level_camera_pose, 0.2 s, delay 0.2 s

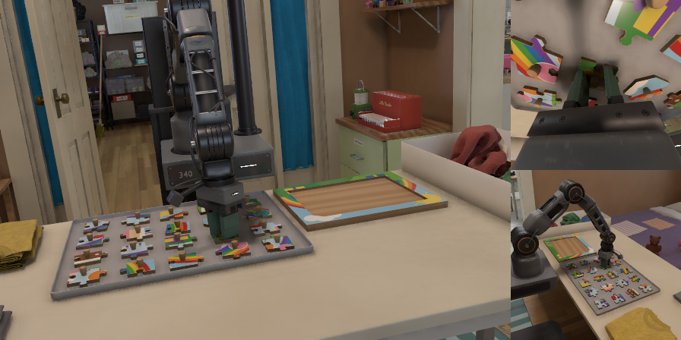R -102 401 1026, 0 100 0, -69 0 72, 27. Base. Camera 424, -2 26 96, 100 9 0
R475600506500600500431500572027 B500500500

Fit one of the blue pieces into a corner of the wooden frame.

R475600506500600500431500572000
